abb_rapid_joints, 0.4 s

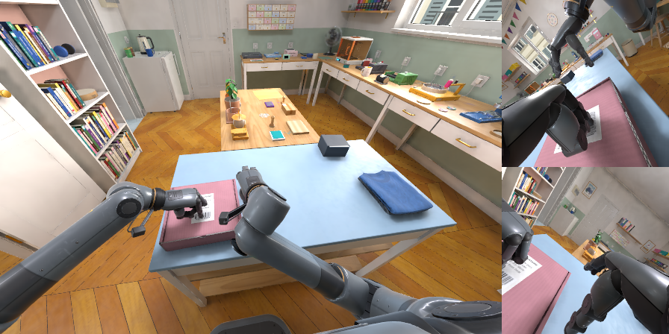R joints 11 21 -48 134 -22 -88 48, 475 -45 151, 35 2 -94, 94 6 35, 96, tips 17 -13 122, 29 104 124, 6 107 125, -18 107 121. L joints 12 60 -23 128 86 -53 -32, 462 113 76, 7 -26 -96, -27 92 -27, 0, tips 24 -44 81, 23 -47 124, 6 -44 75, -13 -40 67. Torso joints 580. Base. Head -9 43. Camera 132 -12 580, 72 -11 -68, -15 -99 0
T_ROB_R: MoveAbsJ [11.2,20.5,-47.8,134.5,-21.8,-88.2,47.8], vmax, fine, tool0;
T_ROB_R: g_MoveTo 96.0;
T_ROB_R: Set_thumb [16.6,-12.9,121.8];
T_ROB_R: Set_index [28.8,103.7,124.3];
T_ROB_R: Set_middle [5.6,107.0,124.9];
T_ROB_R: Set_ring [-18.0,107.1,121.1];
T_ROB_L: MoveAbsJ [11.7,59.8,-23.5,127.8,86.4,-53.1,-32.4], vmax, fine, tool0;
T_ROB_L: g_MoveTo 0.0;
T_ROB_L: Set_thumb [23.7,-43.8,80.5];
T_ROB_L: Set_index [23.5,-46.8,123.7];
T_ROB_L: Set_middle [5.6,-43.8,75.1];
T_ROB_L: Set_ring [-13.1,-40.1,66.6];
Set_torso [579.5];
Set_base [0.0,0.0,0.0];
Set_head [-8.6,43.0];

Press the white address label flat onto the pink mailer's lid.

T_ROB_R: MoveAbsJ [17.7,13.8,-45.4,125.7,-10.7,-93.6,43.8], vmax, fine, tool0;
T_ROB_R: Set_thumb [16.7,-12.9,121.9];
T_ROB_R: Set_index [29.1,105.8,123.5];
T_ROB_R: Set_middle [5.6,107.2,124.8];
T_ROB_R: Set_ring [-17.7,106.5,121.0];
T_ROB_L: MoveAbsJ [11.8,59.7,-23.7,127.6,86.2,-53.1,-32.5], vmax, fine, tool0;
T_ROB_L: Set_thumb [23.9,-44.7,80.9];
T_ROB_L: Set_index [23.5,-46.9,124.1];
T_ROB_L: Set_middle [5.6,-44.2,75.5];
T_ROB_L: Set_ring [-13.1,-39.9,66.4];
Set_head [-8.7,43.0];
